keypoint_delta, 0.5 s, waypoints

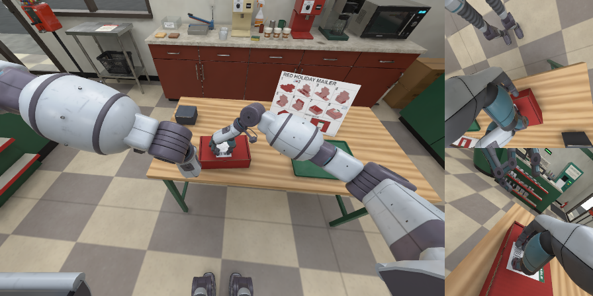R 3 615 458, 0 100 0, -100 0 4, 30, tips 21 33 153, 30 84 154, 6 83 154. L -120 497 356, -4 54 84, -26 -82 51, 38, tips 21 -18 153, 21 -99 154, 9 -54 93. Base. Head 0 52. Camera 714, 0 79 62, 100 0 0

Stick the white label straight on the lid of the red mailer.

R500506501497501500506501500t500502500i500497500m500499500 L498500502499496502501504498t500500500i499499500m500500499 B500500500
